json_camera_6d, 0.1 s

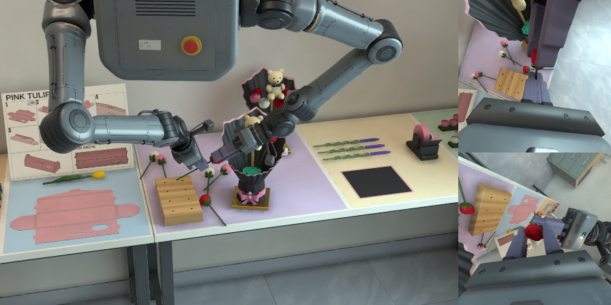R -33 14 1940, -87 48 12, -21 -14 -97, 32. L -78 36 1942, 36 45 82, 33 75 -56, 3. Base. Camera 1227, 1 -87 -50
{"right": {"position": [-0.033, 0.014, 1.940], "rotation": [0.446, 0.867, -0.225, -0.214, -0.140, -0.967], "gripper": 0.032}, "left": {"position": [-0.078, 0.036, 1.942], "rotation": [0.870, -0.477, -0.125, 0.333, 0.755, -0.565], "gripper": 0.003}, "base": [0.000, 0.000, 0.000]}

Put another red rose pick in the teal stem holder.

{"right": {"position": [-0.033, 0.014, 1.940], "rotation": [0.445, 0.866, -0.226, -0.216, -0.141, -0.966], "gripper": 0.027}, "left": {"position": [-0.078, 0.036, 1.942], "rotation": [0.869, -0.478, -0.126, 0.334, 0.755, -0.564], "gripper": 0.018}, "base": [0.000, 0.000, 0.000]}
